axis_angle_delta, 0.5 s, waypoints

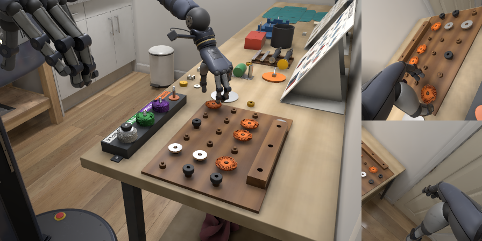R 440 -277 331, 0 0 -100, 100 0 0, 96, tips 15 -12 123, 21 106 124, 4 106 125, -13 107 122, -28 104 102. L 562 253 60, -1 0 -100, -75 66 0, 64, tips 15 -7 124, 24 -86 126, 7 -86 125, -10 -40 66, -22 -39 59. Base. Camera 703 -587 472, -24 83 -51, 96 27 -1

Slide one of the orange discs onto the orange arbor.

right position: 0.0 0.0 0.0; rotation: 0.05 -1.00 0.06 0.1
left position: 0.5 0.6 -1.1; rotation: 0.51 -0.86 0.07 0.3; gripper: 6.4; thumb: 0.0 0.0 0.0; index: 0.0 0.0 0.0; middle: 0.0 0.0 0.0; little: 0.1 0.0 0.0
base: 0.0 0.0 0.0
